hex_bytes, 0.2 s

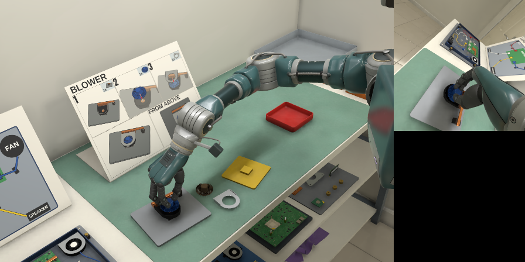R -105 772 792, -1 100 0, -79 -1 -61, 12, tips 15 34 124, 24 59 126, 7 62 125, -10 43 56, -22 42 51. Base. Camera 832, -3 58 82, 100 5 0

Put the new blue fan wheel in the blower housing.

80D7FF84A800800800FFF800800800800800800800800800800800800800800800800800800
